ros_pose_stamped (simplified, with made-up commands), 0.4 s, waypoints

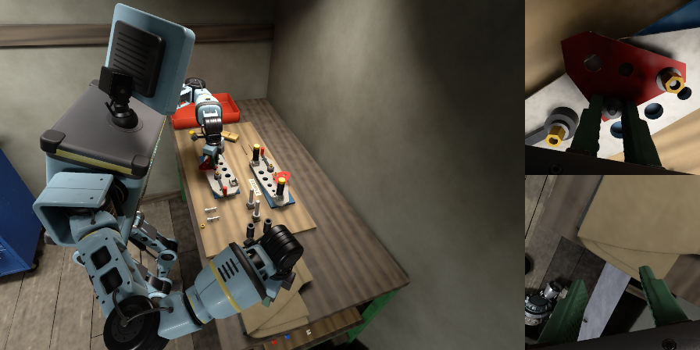R 508 -416 204, 0 0 -100, 52 86 0, 52. L 323 246 83, 0 0 -100, 42 91 0, 20. Base. Camera 401 -733 903, 11 74 -67, 99 -8 9
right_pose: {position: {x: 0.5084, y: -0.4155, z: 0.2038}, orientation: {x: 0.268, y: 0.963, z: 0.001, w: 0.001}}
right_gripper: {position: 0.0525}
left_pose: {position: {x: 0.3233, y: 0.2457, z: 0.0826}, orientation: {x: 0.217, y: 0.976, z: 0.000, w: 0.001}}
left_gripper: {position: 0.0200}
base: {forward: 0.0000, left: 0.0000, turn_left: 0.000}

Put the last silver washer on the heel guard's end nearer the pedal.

right_pose: {position: {x: 0.5085, y: -0.4155, z: 0.2038}, orientation: {x: 0.268, y: 0.963, z: 0.001, w: 0.001}}
left_pose: {position: {x: 0.3234, y: 0.2458, z: 0.0828}, orientation: {x: 0.217, y: 0.976, z: 0.000, w: 0.001}}
left_gripper: {position: 0.0320}
base: {forward: 0.0000, left: 0.0002, turn_left: 0.000}
